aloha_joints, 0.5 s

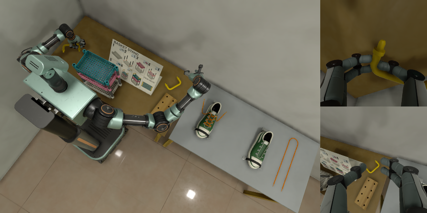R joints 48 48 79 70 -98 64, 626 -450 442, 54 40 -74, 51 -86 -10, 30, tips 0 -24 145, 12 23 147, -12 23 147. L joints -5 43 104 44 -87 -23, 431 413 90, 14 -4 -99, -83 54 -15, 6, tips 0 15 127, 12 -9 130, -12 -9 130. Torso joints 721. Base. Camera -17 -537 1607, 28 9 -96, 59 -80 9
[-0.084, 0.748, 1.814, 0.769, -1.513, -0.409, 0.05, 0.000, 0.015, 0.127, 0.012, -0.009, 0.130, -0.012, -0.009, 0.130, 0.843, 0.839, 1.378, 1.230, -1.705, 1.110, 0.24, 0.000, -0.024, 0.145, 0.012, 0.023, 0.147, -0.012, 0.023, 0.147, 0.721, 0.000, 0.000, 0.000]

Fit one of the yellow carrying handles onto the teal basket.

[-0.083, 0.744, 1.813, 0.762, -1.516, -0.410, 0.00, 0.000, 0.001, 0.118, 0.012, 0.004, 0.121, -0.012, 0.005, 0.121, 0.842, 0.839, 1.381, 1.230, -1.704, 1.112, 0.24, 0.000, -0.024, 0.146, 0.012, 0.023, 0.147, -0.012, 0.023, 0.147, 0.722, 0.001, -0.068, 0.262]
